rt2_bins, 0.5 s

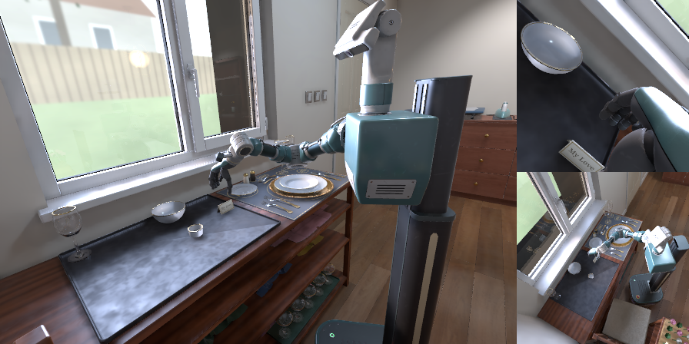R 573 -190 884, 5 -3 -100, 92 -39 6, 70, tips 15 5 125, 21 89 125, 4 89 125, -12 90 121, -27 90 109. Base. Camera 223 689 1245, 20 -93 -31, -98 -19 -7

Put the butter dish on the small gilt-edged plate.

0 162 224 104 132 136 183 70 128 128 128 128 128 128 128 128 128 128 128 128 128 128 128 128 128 128
